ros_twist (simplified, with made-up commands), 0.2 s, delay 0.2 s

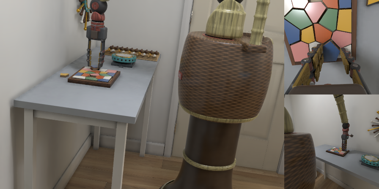R 576 -246 55, 0 0 -100, 96 -30 0, 42. Base. Camera 601 1467 457, -15 -94 -30, -99 13 10

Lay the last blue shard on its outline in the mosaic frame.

twist: {linear: {x: 0.000, y: 0.001, z: -0.020}, angular: {x: 0.02, y: 0.02, z: -0.02}}
gripper: {position: 0.057}
cmd_vel: {linear: {x: 0.000, y: 0.000}, angular: {z: 0.00}}
